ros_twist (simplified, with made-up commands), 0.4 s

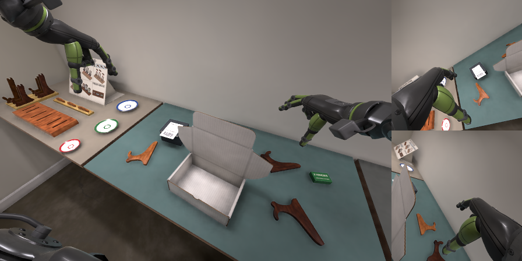R 521 -131 313, 34 22 -91, 78 48 41, 96, tips 15 -12 123, 23 106 124, 6 106 125, -10 40 66, -22 39 60. L 396 406 426, 0 0 -100, -100 0 0, 96, tips 15 12 123, 23 -106 124, 6 -106 125, -10 -40 67, -21 -38 60. Base. Camera 102 26 591, 71 24 -66, 32 -95 0

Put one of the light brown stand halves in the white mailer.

right_twist: {linear: {x: -0.001, y: 0.000, z: 0.000}, angular: {x: 0.00, y: 0.00, z: 0.00}}
right_gripper: {position: 0.096}
right_thumb: {thumb_x: 0.000, thumb_y: 0.000, thumb_z: 0.000}
right_index: {index_x: 0.000, index_y: 0.000, index_z: 0.000}
right_middle: {middle_x: 0.000, middle_y: 0.000, middle_z: 0.000}
right_ring: {ring_x: 0.000, ring_y: 0.000, ring_z: 0.000}
right_little: {little_x: 0.000, little_y: 0.000, little_z: 0.000}
left_twist: {linear: {x: -0.001, y: 0.000, z: 0.000}, angular: {x: 0.00, y: 0.00, z: 0.00}}
left_gripper: {position: 0.096}
left_thumb: {thumb_x: 0.000, thumb_y: 0.000, thumb_z: 0.000}
left_index: {index_x: 0.000, index_y: 0.000, index_z: 0.000}
left_middle: {middle_x: 0.000, middle_y: 0.000, middle_z: 0.000}
left_ring: {ring_x: 0.000, ring_y: 0.000, ring_z: 0.000}
left_little: {little_x: 0.000, little_y: 0.000, little_z: 0.000}
cmd_vel: {linear: {x: 0.062, y: -0.070}, angular: {z: 0.363}}
